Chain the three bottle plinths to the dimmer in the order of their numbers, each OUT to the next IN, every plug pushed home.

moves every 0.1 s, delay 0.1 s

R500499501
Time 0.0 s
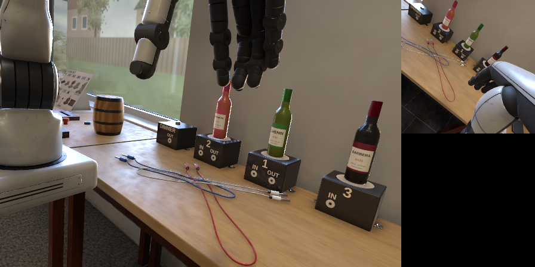C512 R494499328500600500558500582136t521485675i530648677m506649678r482650673l460647646e413430377

Ri499500500m500497500
Ri497500500m500473498r500485502l500497502
Ri494500500m501438479r501441491l502469509
Ri493500499m502424446r502417458l509424494
Rm503446440r503431425l510415454
Rm502478458r502470435l506447436
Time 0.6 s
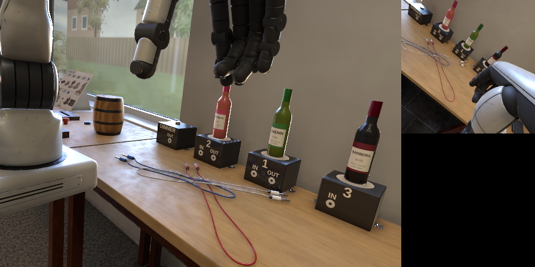C512 R494499328500600500558500582110t521484675i524647677m507584653r483587660l464607655e413430377

Rr501494467l501487452
Rm500498491r501500492l500501479
Rm500500493r501500497l501501493
B497496500
Rl501501498 B490485500
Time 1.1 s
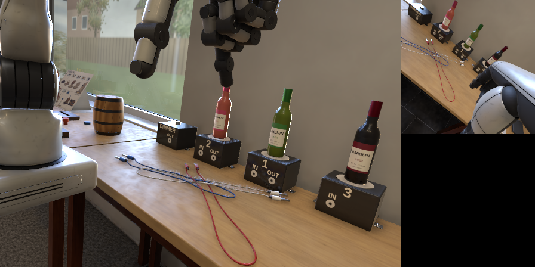C512 R494499328500600500558500582097t521484675i522643678m509561607r486557595l469555587e413430377

B480472500
B474462500
R500501498 B472460500
B475465500
B483476500
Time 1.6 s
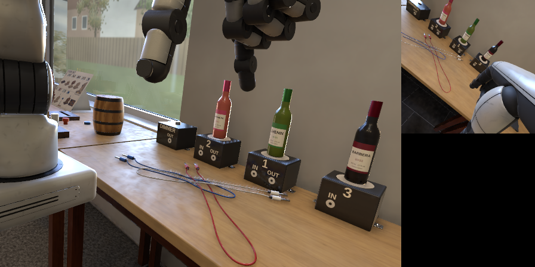C512 R501499310500600500558500582097t521484675i522643678m509562605r486557594l470556585e419430360

hold
hold
hold
hold
hold
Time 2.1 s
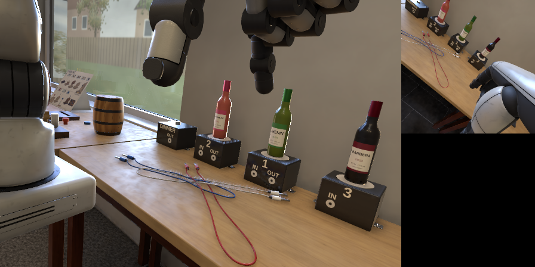C512 R502498305500600500558500582097t521484675i522643678m509562605r486557594l470556585e421430353

hold
hold
hold
R501500504500501500500t500505501i500496500
R503501507500503501500t500511501i500491500
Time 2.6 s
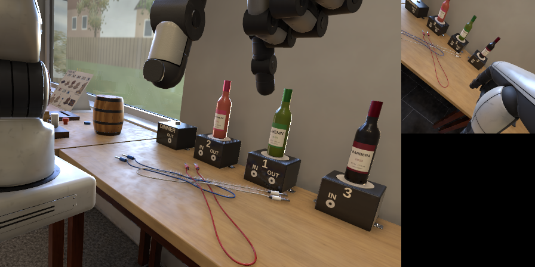C512 R503499304500600500558500582097t521484675i522643678m509562605r486557594l470556585e421430353

R506503513501506501500t500514501i500492499
R508505518501508501500t500513500i500494498
R511506524501511501500t500512500i500493499
R514507529501514502500t500513500i500488500
R517508534502516502500t500513500i500487500
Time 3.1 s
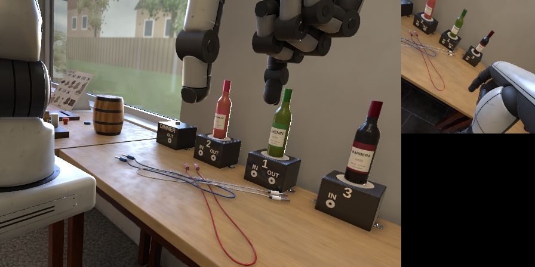C512 R507502313497600502570501572069t522505676i522628678m509562605r486557594l470556585e419429357

R519509536502517501500t500512500i500487499
R519509537502518501500t500509499i499487491
R518510538503519501500t500509493i500488484
R518510538503519500500t500510485i502489481
R519510537503518500500i502490488
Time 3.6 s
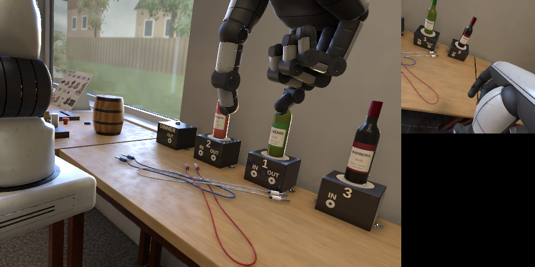C512 R516507333493599509589502545039t522523672i522604665m509562605r486557594l470556585e412428367

R519509537503518500500t500502493i502490495
R518510537503518499500t501505491i501490499
R518510537503519499500t502511493i500495500
R518510537503519499500t502511494i501495500
R518509536503518499500t502509498i501495500
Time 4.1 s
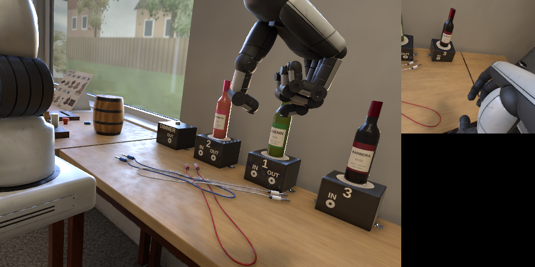C512 R526513353495599517599503512020t523536656i524592657m509562605r486557594l470556585e404427372

R517510536503518499500
R517510535503518498500t500502500
R516509534503517498500t500501500
R515508531503516498500t500502500
R514508529503515498500t500504500
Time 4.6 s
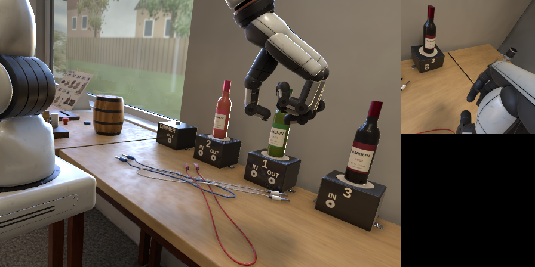C512 R535518372502597523598503480011t524542655i525587657m509562605r486557594l470556585e401428371

R514508528503514498500t500501499i500498499l500500499
R514507528503514498500t500501500i500499500
R514507528503514498500t500501499i500498499
R513507527502514498500t500505499i500495498m500500497r500501497l500500498
R514508529502515499500t500501500i500501500m500500501r499500500l500499500
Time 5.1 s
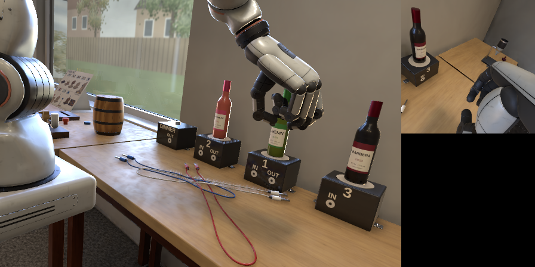C512 R543522388511596526589502455007t525545654i525586656m509562605r486557594l470556584e406427370

R515509531503516498500t500500501i500502501l500500501
R516509533503517497500r500500502
R516509535503518497500
R518509537503518497500
R518510537503518497500
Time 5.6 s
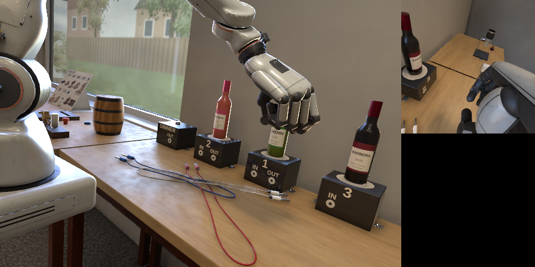C512 R551527406522594526571503430007t524546655i525587657m509562606r486557594l469556585e418428374

R517511536503518496500
R516510536503518496500
R516509535502516497500
R515508532502515497500
R512508527502513497500
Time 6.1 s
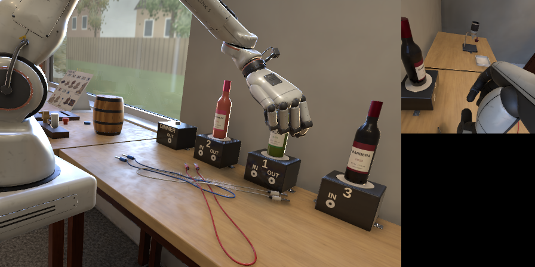C512 R560533426535591520545503411007t524546655i525587657m509562606r486557594l469556585e436434388

R509506521501510498500
R506503514501506498500
R503501508501503499500
R501500503
hold
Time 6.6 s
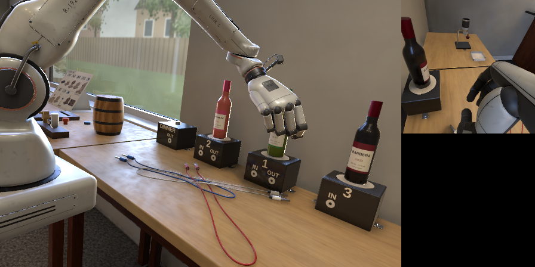C512 R565535435540590516531503405007t524546655i525587657m509562606r486557594l469556585e445441398

R499500499500500500500
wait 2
R499501499
R499505499e500506500
R499512499e500513500
R499517500e500518500
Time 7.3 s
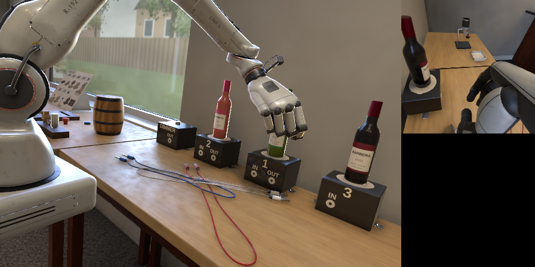C512 R565537435540590516532503405007t524546655i525587657m509562606r486557594l469556585e446442398

R499521500e500520500
R499524499e501522501
R499522499e500521500
R499519499e500520500
R499518499e500519500
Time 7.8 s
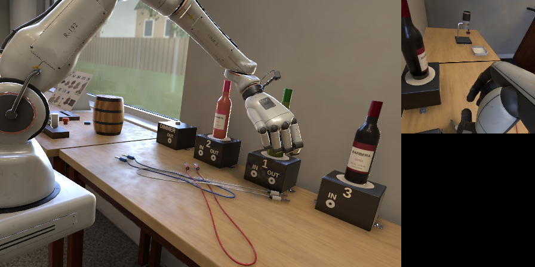C512 R565549435540590516531503405007t524546655i525587657m509562606r486557594l469556585e446453398

R499518499e500520500
R500518499e500520500
R500519500e500520500
R499519500e500520500
R499518499e499520500
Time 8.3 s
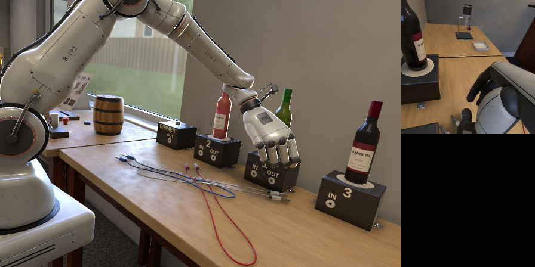C512 R565560435540590516532503405007t524546655i525587657m509562606r486557594l469556585e446464398

R499518499e499520499
R499519499e499520500
R499519500e500520500
R499519499e500520500
R499519499e500520500
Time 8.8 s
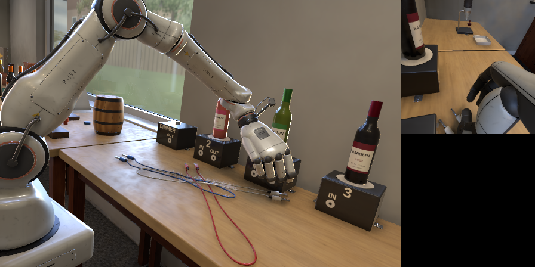C512 R565571435540590516532503405007t524546655i525587657m509562606r486557594l469556585e446475398

R499518499e500520500
R499516500e499520499
R499511500e498518499
R499505499
hold
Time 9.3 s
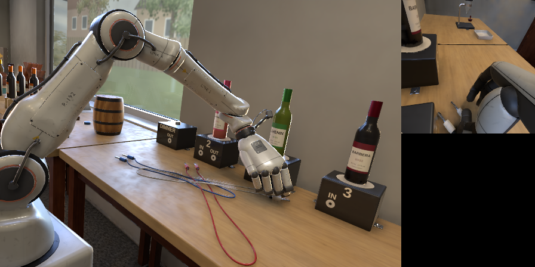C512 R565580435540590516532503405007t524546655i525587657m509562606r486557594l469556585e446486398

hold
hold
hold
hold
R500500501
R500502502
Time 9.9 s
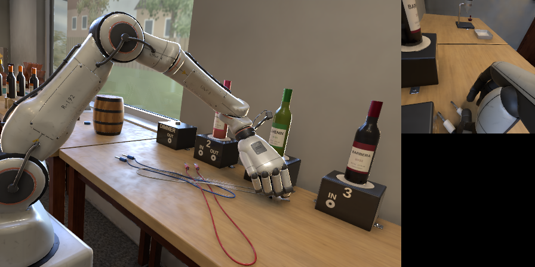C512 R565581435540590516532503405007t524546655i525587657m509562606r486557594l469556585e446486398

R499504503501501500500
R499504503
R499503503
R499503503
R499503503
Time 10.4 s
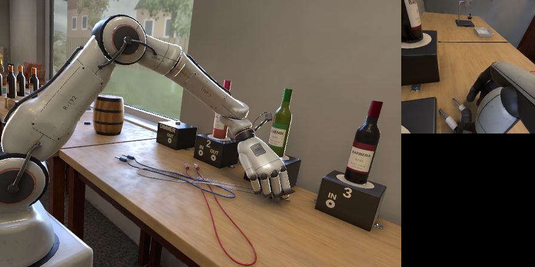C512 R565583437540590517531504405007t524546655i525587657m509562606r486557594l469556585e447487399

R500503503
R500503502
R499504501
R499504500
R499504499
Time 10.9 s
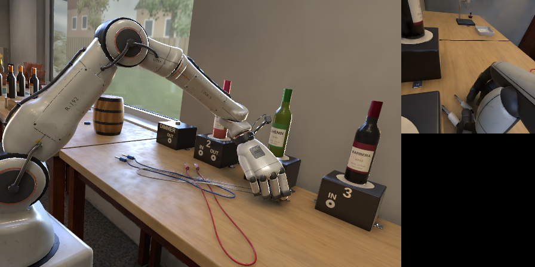C512 R565585438540590517531504405007t524546655i525587657m509562606r486557594l469556585e448488400

R499504499
R500504499
R500505500
R499505499
R499504499
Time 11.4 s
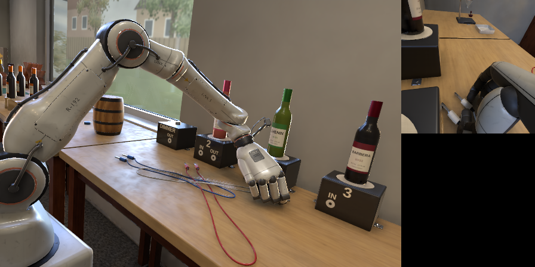C512 R565588438540590517531504405007t524546655i525587657m509562606r486557594l469556585e449489401

R499499500i499500500
R499498500
hold
hold
hold
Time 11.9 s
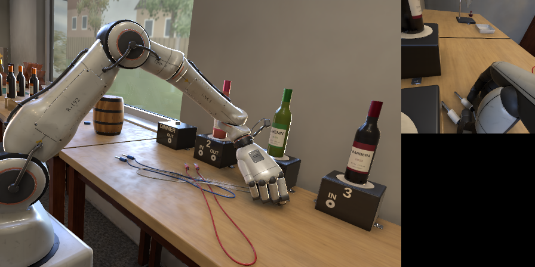C512 R565588438540590517531504405007t524546655i525587656m509562606r486557594l469556585e449489401

hold
Rt500503500i500497500
Rt500505500i501495500
hold
Rt500503500i501495500
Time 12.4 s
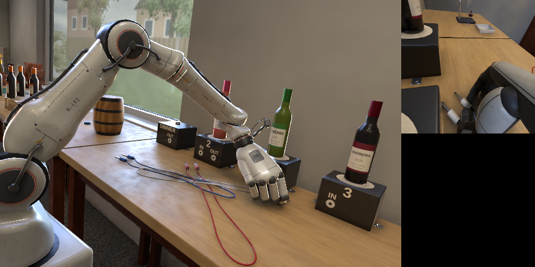C512 R565588438540590517531504405003t525549655i525585657m509562606r486557594l469556585e449489401

Rt500502498i500496498m500500499r500500499l501500499
Rt502511494i502488493m500500496r500500496l501500496
Rt503519490i504482489m500499495
Rm500500495r500500496l501501496
R499499499t502518492i501483491m500500495r500500496l501501496
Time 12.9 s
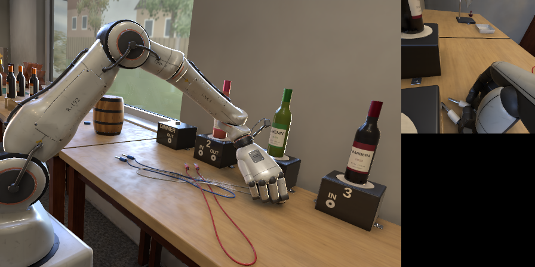C512 R565588438540590517531504405000t525552653i528580655m509561602r486557591l470556582e449489401

Rt503519490i497483490m500500496r500500496
Rt504520490i498482490m500500496r500501496l500501497
Rt505522488i504480488m500500496r500501496l500501497
Rm500500496r499501496l500501497
Ri504480488m500500496r499501496l500501497
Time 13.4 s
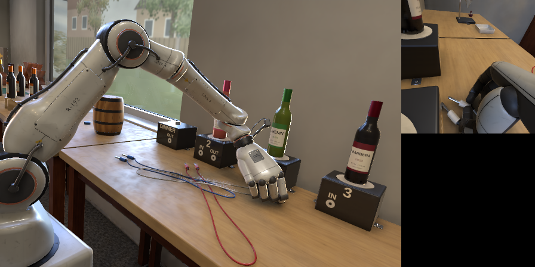C512 R565588438540590517531504405000t524553654i526580656m509561595r486558585l470558576e448489401

Rm500501497l500501497
R499497500
R498493500m500502498r500502498
R495485500
R490480500500499499500
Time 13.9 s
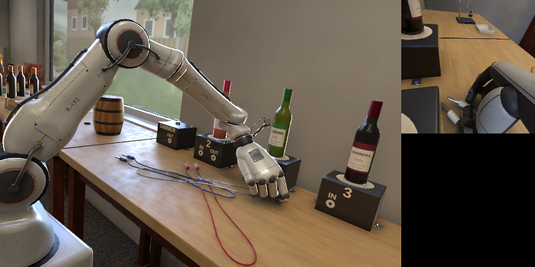C512 R564587438540590517531504405000t524553654i527580656m509563590r486559580l469559573e448488401

R479477501500498499500
R468477503500497500500
R458477504500497500500
R452481505500496500500
R450484508499495500500
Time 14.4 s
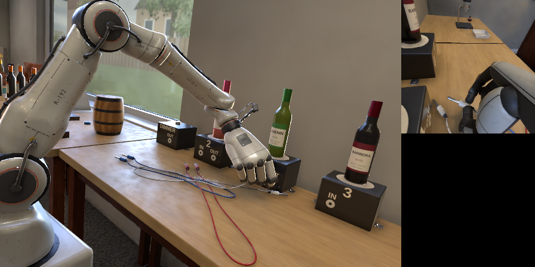C512 R551575439541589518534504406000t524553654i527580656m509564589r486560580l469559572e436481395

R450486513499495501500
R452490519499495501500
R453493524500495501500
R453495526500495501500
R453495528500495501500
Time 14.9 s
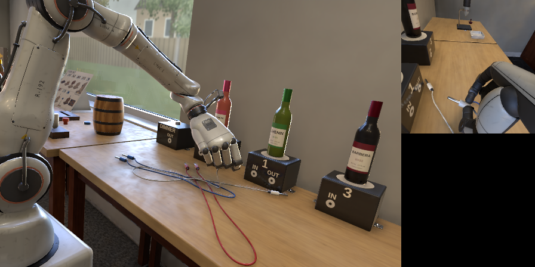C512 R524569447540589521543502410000t524553654i527580656m509564589r486560580l469559572e420475386

R454495529500495501500
R454496529500495501500
R455497530500495501500
R456498532500495501500t505522488r499501499
R459500535500495501500
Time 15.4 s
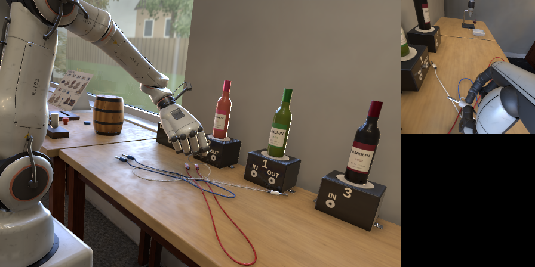C512 R498567462538589524551501414000t524553654i527580656m509564589r486560580l469559572e413474385

R461502538500495501500
R463503540500494501500
R464504541500494501500
R464505542500494501500
R465505543501494501500
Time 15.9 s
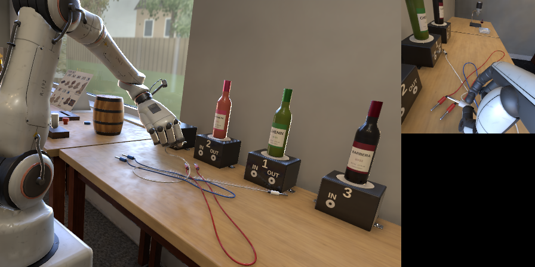C512 R476567481536589526558500419000t524553654i527580656m509564589r485561579l469559572e411475394

R466506543501495501500
R467508542500495501500
R468511544500494501500
R471513544501494501500t506522487r500501500
R474515542501495500500
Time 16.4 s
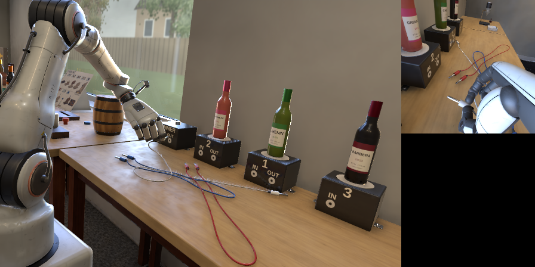C512 R457572504534590528565499424000t525553654i527580656m509564589r485561579l469559572e408482410

R478515538501495500500
R485514531501496501500
R493513523501497501500
R499510514
R501506507
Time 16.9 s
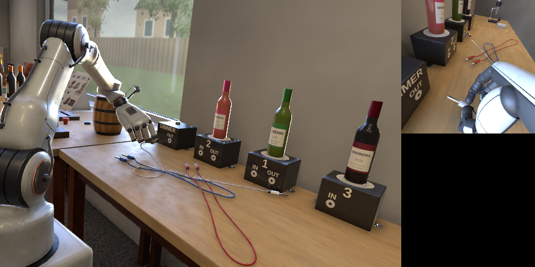C512 R446580522532590530570499428000t525553654i527580656m509564589r486561580l469559572e404491425

R502501502
R501500499501499500500
hold
hold
hold
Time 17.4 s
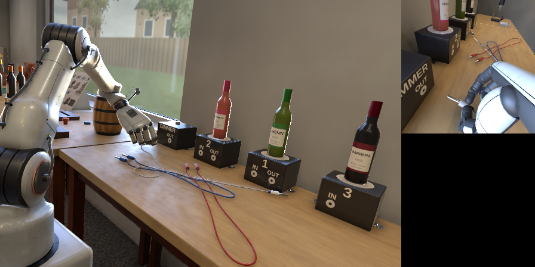C512 R446582524531590531571499429000t525553654i527580656m509564589r486561580l469559572e405492426

hold
R500498499
R500497498
hold
hold
hold
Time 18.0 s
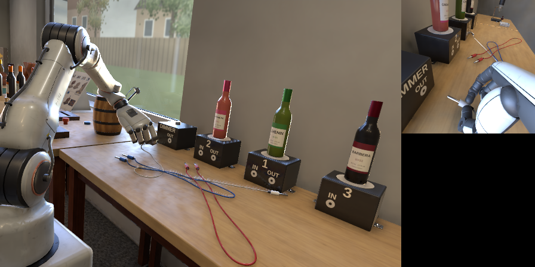C512 R446581524531590531571500430000t526553654i527580656m509564589r486561580l469559572e405492426

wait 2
R503499502499500502500
R507498505497499504500
R513498509494498507500
R518497513492498509500
R520497516491498510500
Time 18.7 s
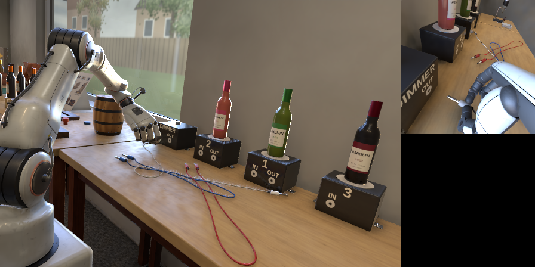C512 R450581527524594525572500431000t526553654i527580656m509564589r486561580l469559572e407494429

R518498516492498509500
R514499512495499506500
R511499509497499503500
R508498506
R506499505
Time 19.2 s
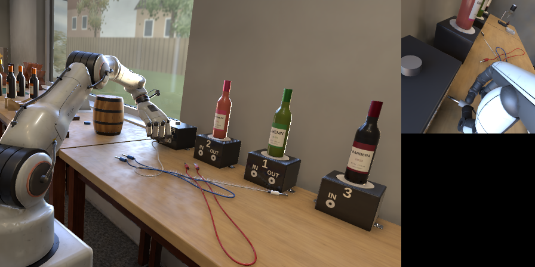C512 R457581534512598513574500432000t526553654i527580656m509564589r486561580l469559572e413507440

R504499503
R503499502
hold
hold
hold
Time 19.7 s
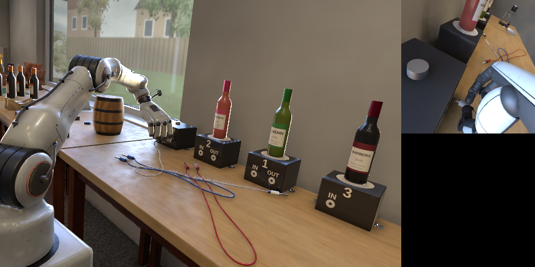C512 R458581535513598514574500432000t526553654i527580656m509564589r486561580l469559572e414509442

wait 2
R501499500
R503498501
R504498502
R505498503
R507498504
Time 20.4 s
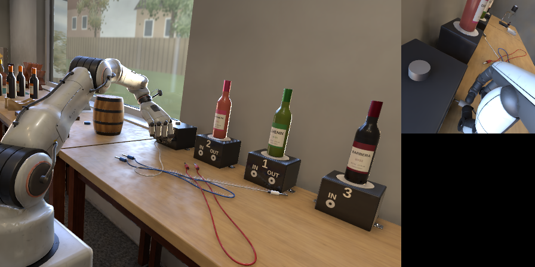C512 R459580536513598514574500432000t526553654i527580656m509564589r486561580l469559572e414510443

R509498505
R508499505
R509498505
R510498506t502521488i503479487
R511498507
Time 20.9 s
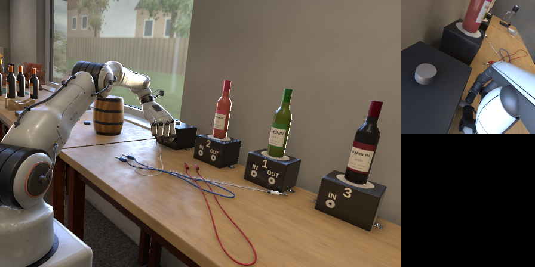C512 R461580538513598514574500432000t525553654i527580656m509564589r486561580l469559572e415514445

R509498506
R508498505
R507498505
R507498504
hold
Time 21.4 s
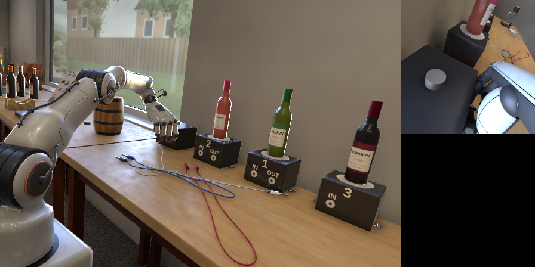C512 R464580541513598514573500432000t521554654i526580657m509564589r486561580l469559572e417519448

hold
hold
R504498500
R503498499t506516492i503483491
R502498498t502506497i501494497
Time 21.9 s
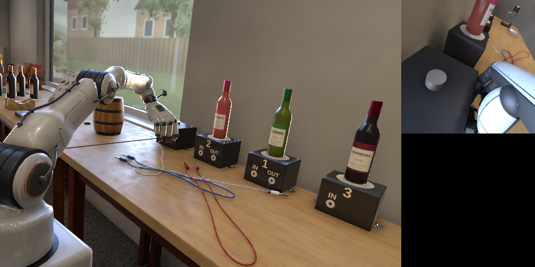C512 R464580541513598514573500432000t520554654i527580657m509564589r486561580l469559572e417519448

R502497498t499500500i499501500
R502498498t499499500i498502500
Rt500498500i499503500
Rt500498499i499503500
Rt500496499i499504500
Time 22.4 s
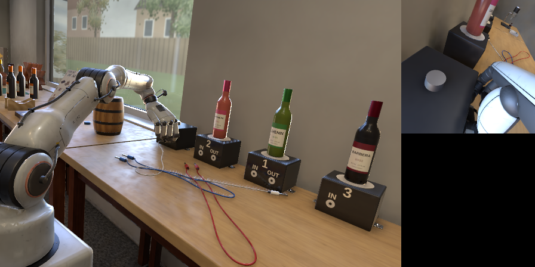C512 R464580541513598514574500432001t520551654i526583657m509564589r486561580l469559572e417518447

R500497498i500503500
R498494496
R494489492t502499501m500498507r500497504l501498505
R491486488t503500501i499500500m500497510r500496506l500498504
R493486480500499500500t503500501m500498511r500499507l500498508
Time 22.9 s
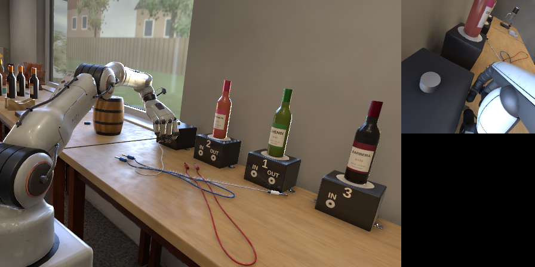C512 R463577539513598514574500433006t521547654i526586657m509562593r486559582l469558575e416515446

R499488473500497500500t503500500m500500508r500499504l501499506
R512489467500496501500m500500503r500500503l501500504
R523492464499495501500t501500500m500501503r500500503l501500502
R532495462499493501500m500501503r500500503l501500502
R536496461499492501500r500500503
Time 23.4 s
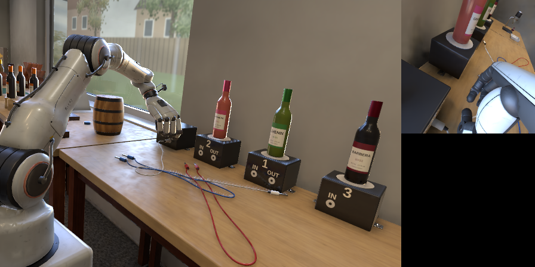C512 R469573524511598515579501438005t524547654i525586657m509561603r486558589l469556582e416496431

R539495459499492501500r500500503l500499502
R540495460499492500500r500500503
R539496461499492500500r500499502
R539496461499493500500t500503500i500497500l501500500
R539496461499493500500t500505500i501495500
